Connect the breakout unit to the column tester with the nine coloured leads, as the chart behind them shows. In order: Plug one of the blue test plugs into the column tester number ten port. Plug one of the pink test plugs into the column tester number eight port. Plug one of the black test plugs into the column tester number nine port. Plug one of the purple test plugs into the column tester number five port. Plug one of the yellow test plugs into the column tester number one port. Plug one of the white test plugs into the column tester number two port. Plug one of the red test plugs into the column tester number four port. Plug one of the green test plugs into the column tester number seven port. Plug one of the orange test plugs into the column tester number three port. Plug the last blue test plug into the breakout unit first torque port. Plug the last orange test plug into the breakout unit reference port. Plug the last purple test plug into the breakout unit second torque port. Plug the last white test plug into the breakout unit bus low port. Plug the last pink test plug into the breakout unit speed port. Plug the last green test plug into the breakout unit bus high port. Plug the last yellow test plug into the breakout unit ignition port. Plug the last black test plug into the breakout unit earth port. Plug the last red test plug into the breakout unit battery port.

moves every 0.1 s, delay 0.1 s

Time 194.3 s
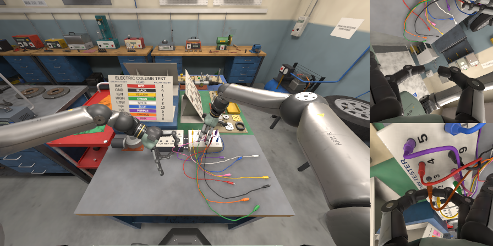C544 R532649384473596502474494404006t500485629i523602630m500509631r477603628e583553319 L489611326582554482549449571022t500521629i523397629m500481630r477398630e372559287 E500544

R500505499
R500504498
R501505498500500499500
R501507499
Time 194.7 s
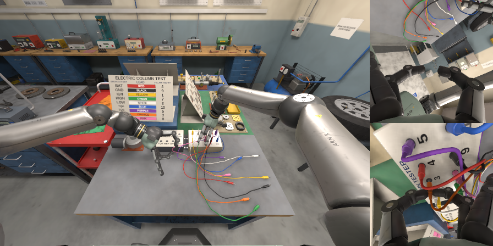C544 R532651385473596502474495404006t500485629i523602630m500509631r477603628e582554319 L489611326582554483549449571022t500521629i523397629m500481630r477398630e372559288 E500544

R501509499
R501508498
R502509498
R502511498
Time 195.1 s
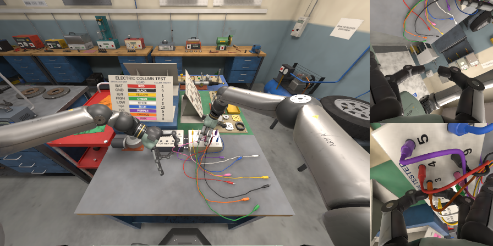C544 R532652385474596502474495404006t500486628i523602630m500509631r477604628e581555320 L489611326582554483549449571022t500521629i523397629m500481630r477398630e372559288 E500544

R501513498
R501498499
hold
hold
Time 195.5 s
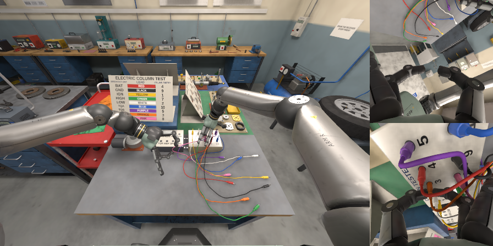C544 R532653385474597501474494404006t500486629i523602630m500509632r477604628e580556320 L489612326582554482549449571022t500521629i523397629m500481630r477398630e372559288 E500544

hold
hold
hold
R501502498
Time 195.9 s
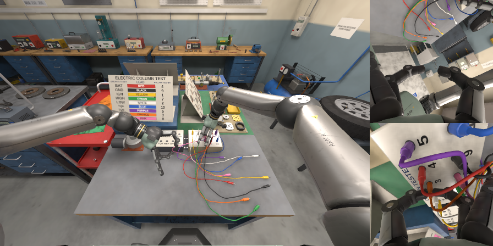C544 R532653385474597501474494404006t500486629i523602630m500509632r477604628e581555319 L489611325582554482549449571022t500521629i523397629m500481630r477398630e372559287 E500544

R501507498
R501510498
R501511498
R501506498
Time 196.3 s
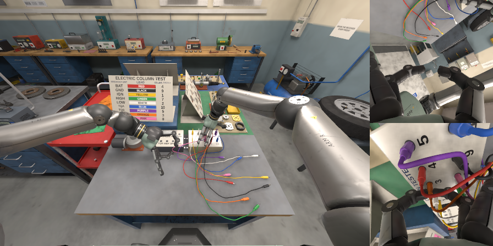C544 R532653386473596502474495404006t500486628i523602630m500509631r477604628e581556320 L489611326582554483549449571022t500521629i523397629m500481630r477398630e372559288 E500544

R501500498
R501499498
hold
hold
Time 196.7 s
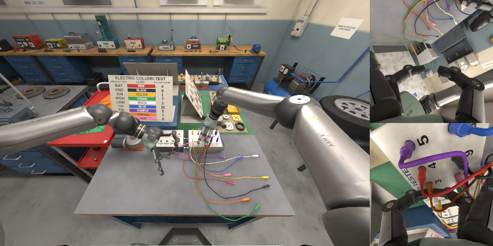C544 R532653385474597501474494404006t500486628i523602630m500509631r477604628e581556319 L489612326582554482549449571022t500521629i523397629m500481630r477398630e372559288 E500544

hold
R501500498500501500500t500502500m500486490r500499501
Rt500498501m500507499r500498502
Rt500495501m500511499
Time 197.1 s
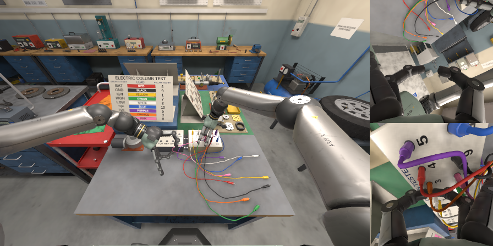C544 R532653385474596501473494404006t500485629i523602630m500509631r477604628e581556319 L489611326582554482549449571022t500521629i523397629m500481630r477398630e372559288 E500544

Rt500496500m500512499
R501498498t500496500m500509499
R499496498t500499500m500506499
R494495500m500503500
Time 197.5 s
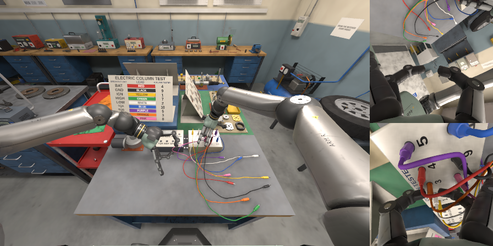C544 R532653385474597501473494404022t500481629i523602630m500520630r477603629e581556319 L489611326582554482549449571022t500521629i523397629m500481630r477398630e372559287 E500544

R488494501t500501500m500500501r500499501
R487485498500499500500m500496501
R490474493500497499500m500495501r500500499
R496463487500494498500
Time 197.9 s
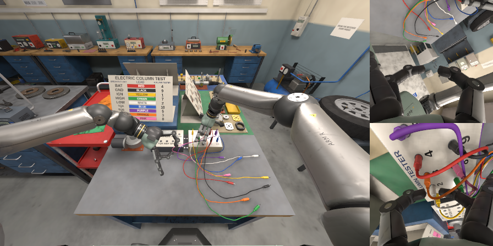C544 R528650385474597501474494404022t500481629i523602630m500521630r477602630e579554320 L489611325582554482549449571022t500521629i523397629m500481630r477398630e372559287 E500544

R504461482500492497500r500501499
R518473477500489496500
R532488473499486496500
R543499471499484495500
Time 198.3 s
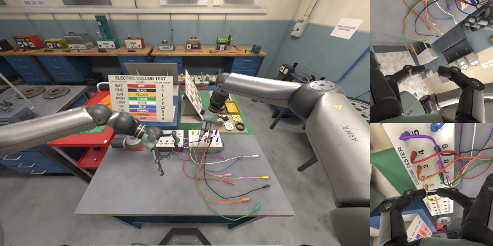C544 R529636378478598499485496401018t500481629i523602630m500517631r477603629e584544318 L489611325582554482549449571022t500521629i523397629m500481630r477398630e372559287 E500544

R546505472499484495500
R548508471499483494500e526492487
R548507470499483494500e525491486
R547507470499483494500
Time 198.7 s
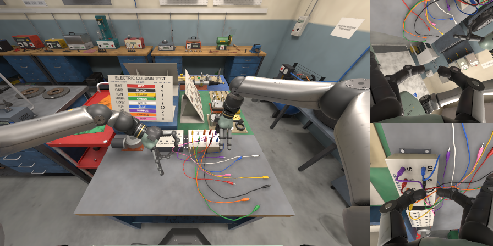C544 R551637365488599493513495401018t500481629i523602630m500517631r477603629e598540312 L489611326582554482549449571022t500521629i523397629m500481630r477398630e372559287 E500544

R547508470500483494500
R547509471500483494500
R547511472499483494500
R541518478499485494500
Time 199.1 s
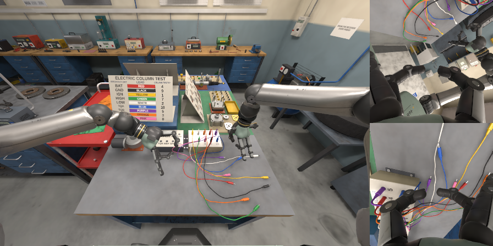C544 R571641352498600491537493407018t500481629i523602630m500517631r477603629e610538304 L489612326582554482549449571022t500521629i523397629m500481630r477398630e372559288 E500544

R533526485500488495500
R519534495500493497500e498514504
R508538504500497499500
R501531507
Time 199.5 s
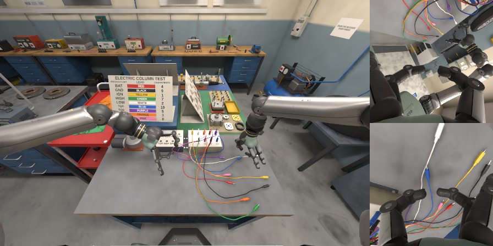C544 R583654348505599491550490414018t500481629i523602630m500517631r477603629e615541301 L489611326582555483549449571022t500521629i523397629m500481630r477398630e372559288 E500544

R499520505e496519506
R499509501e498513503
Re499506501
hold
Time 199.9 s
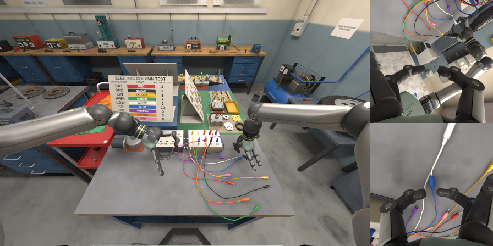C544 R584662350505599491550489414018t500481629i523602630m500517631r477603629e613549303 L489612326582554482549449571022t500521629i523397629m500481630r477398630e372559287 E500544

hold
hold
hold
R499500499
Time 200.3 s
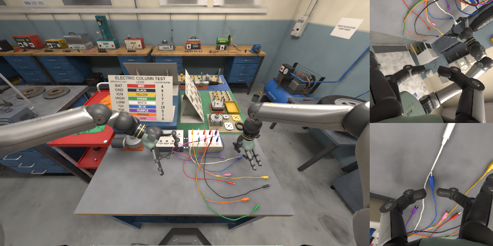C544 R584661350505599491550490414018t500481629i523602630m500517631r477603629e613549303 L489611326582554483549449571022t500521629i523397629m500481630r477398630e372559288 E500544

hold
R499499499
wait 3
R501500499
R503501499
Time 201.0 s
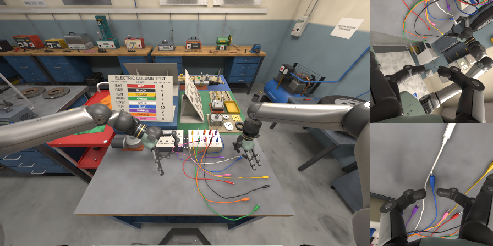C544 R583662350505599491550490414018t500481629i523602630m500517631r477603629e613549304 L489611326582554482549449571022t500521629i523397629m500481630r477398630e372559288 E500544

R505503499
R505503499
R505503499
R503503500500499500500
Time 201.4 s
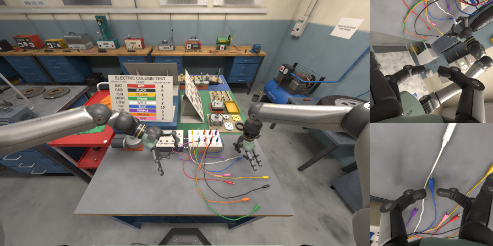C544 R585663350505599491550490414018t500481629i523602630m500517631r477603629e613549303 L489611326582554482549449571022t500521629i523397629m500481630r477398630e372559288 E500544

R502504499
R502504499
R502504499
R502504499
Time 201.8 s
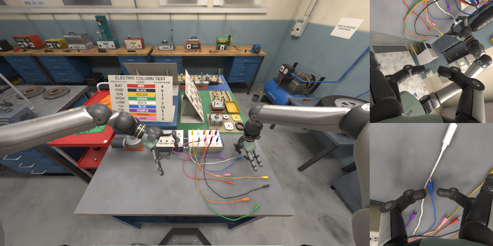C544 R586665350505599491551489415018t500481629i523602630m500517631r477603629e613550303 L489611326582554482549449571022t500521629i523397629m500481630r477398630e372559288 E500544

R502505499
R501505499
R500505499
R500504499
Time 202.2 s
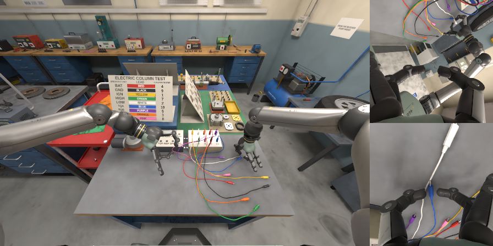C544 R587667350505599491551489415018t500481629i523602630m500517631r477603629e613552304 L489611326582554482549449571022t500521629i523397629m500481630r477398630e372559288 E500544

R500504499
R500505499
R500505499
R500505499
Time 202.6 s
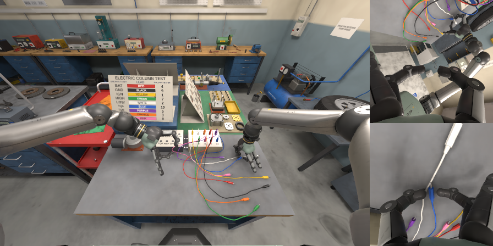C544 R587670350505599491551490415018t500481629i523602630m500517631r477603629e612553304 L489611326582554482549449571022t500521629i523397629m500481630r477398630e372559288 E500544

R500505499
R500505499
R500505499
R500499499
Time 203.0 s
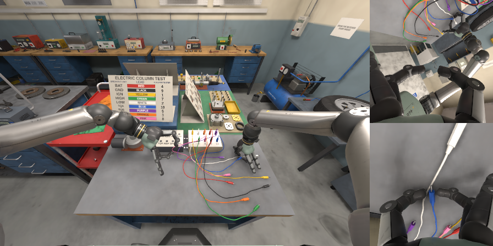C544 R587672350505599491551490414018t500482629i523602630m500517631r477603629e612555304 L489611326582554482549449571022t500521629i523397629m500481630r477398630e372559288 E500544

R500498498
Rt500499501
hold
hold
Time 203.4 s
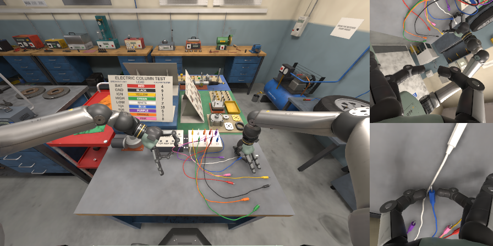C544 R587672350505599491551490415018t500482629i523602630m500517631r477603629e612555304 L489611326582554482549449571022t500521629i523397629m500481630r477398630e372559288 E500544

hold
Rm500499500
R500500499t500504500m500496500
R500500499500501500500t500505500m500495500
Rm500495500
R500500498t500504500m500495500
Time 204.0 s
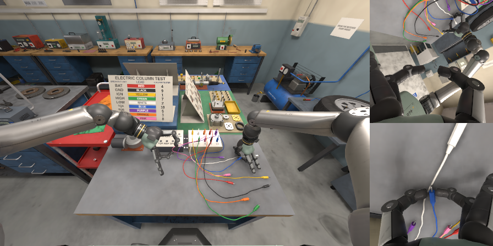C544 R587672350505599491550490414011t500485629i523602630m500514631r477603629e612555304 L489611326582554482549449571022t500521629i523397629m500481630r477398630e372559288 E500544

Rm500500499
Rt500503500m500501500
R500499499t500502498m500494497r500499501
R500493499499500500500t500508494i500498502m500482490r500495504
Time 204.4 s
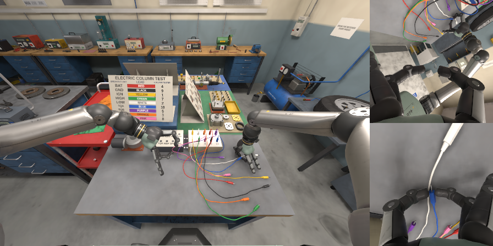C544 R587672350505599491550490414009t500487629i523602630m500514631r477603629e612555304 L489611326582554482549449571022t500521629i523397629m500481630r477398630e372559288 E500544

R500484499498500501500t500514489i500495505m500474481r500494505
R499469499497501502500t500517487i500492507m500474480r500494505
R496457498495501504500t500517488m500474481r500494505
R485454496492502506500i500494505r500494505
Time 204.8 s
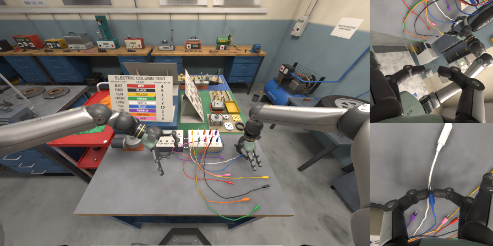C544 R587666350504599488550488414005t500487628i523597634m500510629r477597634e612552304 L489611326582554482549449571022t500521629i523397629m500481630r477398630e372559287 E500544

R472460493489503507500i500494504r500493505
R459471492487503508500t500517488m500474480r500493504e475491517
R452482490487503508500e471491519
R449486489487503508500i500501499r500495503e469495519
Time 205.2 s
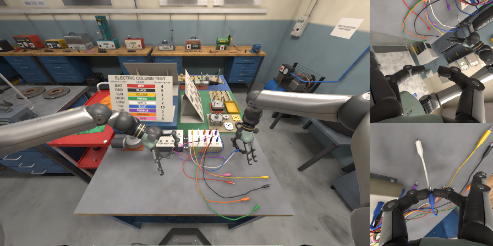C544 R573648347491596472548479415004t500487628i523586642m500509630r477588640e608545306 L489611326582554482549449571022t500521629i523397629m500481630r477398630e372559288 E500544

R449487489487504509500t500517488m500473480r500493504e468499518
R449489488487504509500e470500516
R449489488488503509500
R449489488488503509500e470506513
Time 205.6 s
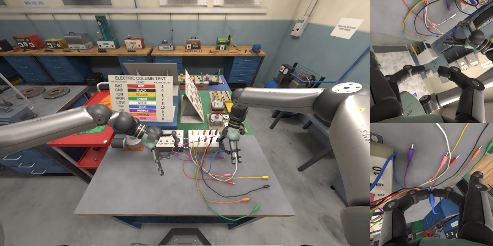C544 R550643343478587455547469417004t500488628i523584643m500509630r477581644e597543313 L489611326582554482549449571022t500521629i523397629m500481630r477398630e372559288 E500544

R449488488487503509500e468506513
R450489489488503508500e470509512
R449490488488504509500e473514509 L501500499
R450490488488504509500 L502502502
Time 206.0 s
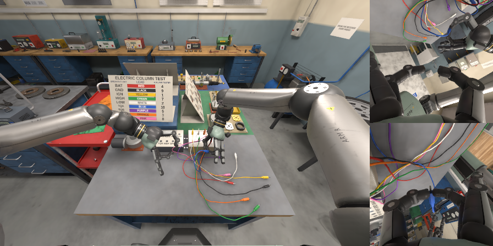C544 R528638338466574442547460421004t500488628i523584643m500509630r477581644e585546318 L489611326582554482549449571022t500521629i523397629m500481630r477398630e372559287 E500544

R451489488487503509500 L504505506
R452490488488503509500 L507509512
R456490489489504508500e480514504 L509511516501500500500
R468493492492503506500e486509502 L508510513
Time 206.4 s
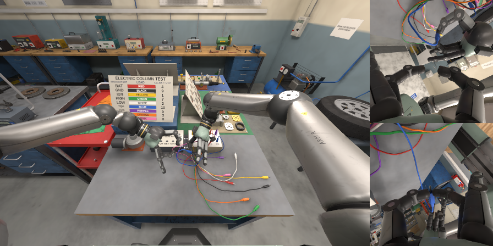C544 R506634333454557432549452427004t500488628i523584643m500509630r477581644e574553321 L491615330582554482549449571022t500521629i523397629m500481630r477398630e375561290 E500544

R482495495495501504500e488506501 L506506508
R493497496498501502500e494504501 L504502503
R498498497e496503500
Re496501500
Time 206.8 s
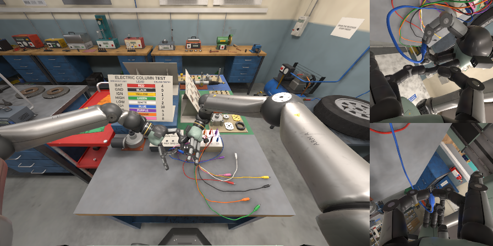C544 R498631332450550429550450429004t500488628i523584643m500509630r477581644e570555321 L493617333582554483549449571022t500521629i523397629m500481630r477398630e378562294 E500544

hold
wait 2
R502499497
R503499497
hold
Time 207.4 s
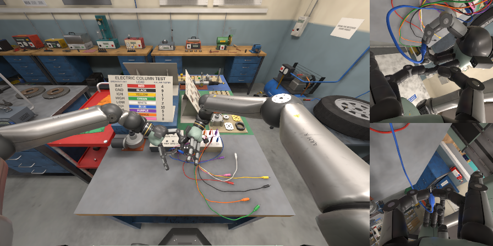C544 R498631332450550429550450429004t500488628i523584643m500509630r477581644e571555321 L493617333582554483549449571022t500521629i523397629m500481630r477398630e378562294 E500544

hold
hold
L502505495
L504512491
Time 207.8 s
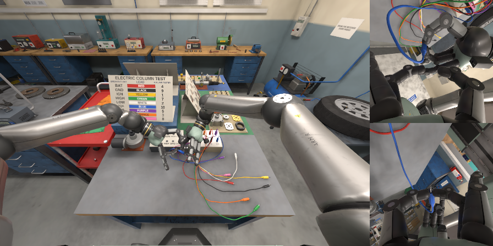C544 R499631332450550429550450429004t500488628i523584643m500509630r477581644e571555321 L493617333582554483549449571022t500521629i523397629m500481630r477398630e378562294 E500544

L506518492
L508521495
L508519500
L506513503
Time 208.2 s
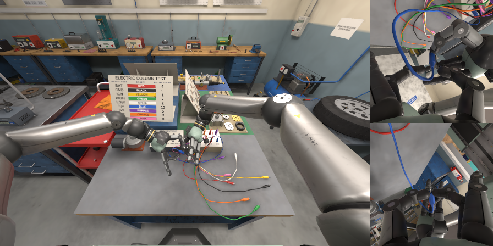C544 R499631332450550429550450429004t500488628i523584643m500509630r477581644e571555321 L496626331582554482549449571022t500521629i523397629m500481630r477398630e379565294 E500544

L504507502
hold
hold
hold
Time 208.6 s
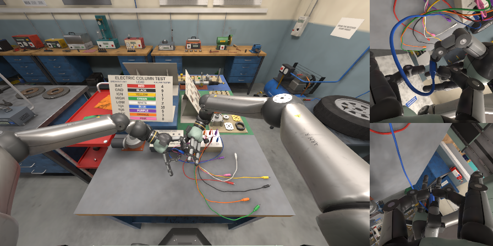C544 R499631332450550429550450429004t500488628i523584643m500509630r477581644e571555321 L497628332582554483549449571022t500521629i523397629m500481630r477398630e381567296 E500544

hold
L497498501
L494497503
hold
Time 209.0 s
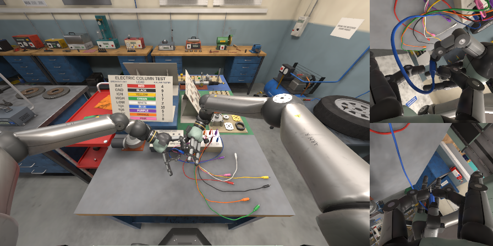C544 R499631332450550429550450429004t500488628i523584643m500509630r477581644e571555321 L496628332582554483549449571022t500521629i523397629m500481630r477398630e380567295 E500544

L499499500
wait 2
Lt500498500m500501500
L501499499501501500500t500495500m500504500
hold
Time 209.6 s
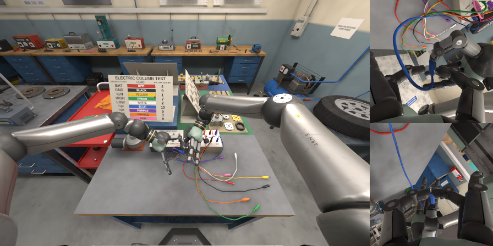C544 R499631332450550429550450429004t500488628i523584643m500509630r477581644e571555321 L495628333582555483549449571021t500520629i523397629m500482630r477398630e380567295 E500544

L501499499500500500500t500496500m500504500
Lt500497500m500504500
Lt500497500m500504500
Lt500497500m500504501
Lt500501500m500505501
